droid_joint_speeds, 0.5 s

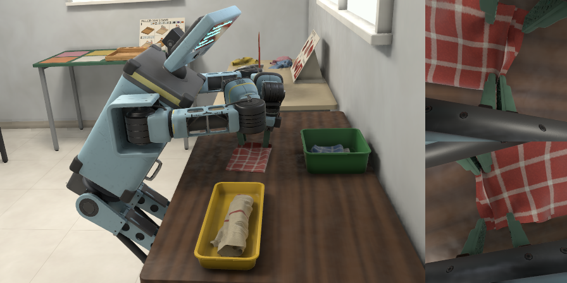R joints 126 -4 -87 105 86 -98 116, 368 91 29, 13 -5 -99, -13 -99 3, 36. L joints 123 26 -85 105 96 -97 -108, 458 82 15, -13 2 -99, 14 99 1, 5. Torso joints 274. Base. Camera 479 -1534 645, -13 93 -35, 99 12 -6

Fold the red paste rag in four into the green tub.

[-0.03, 0.00, -0.03, 0.00, -0.03, 0.02, 0.00, 0.67, 0.00, 0.00, 0.00, 0.00, 0.00, 0.00, 0.00, 0.96, 0.000, 0.000, 0.000, 0.000]
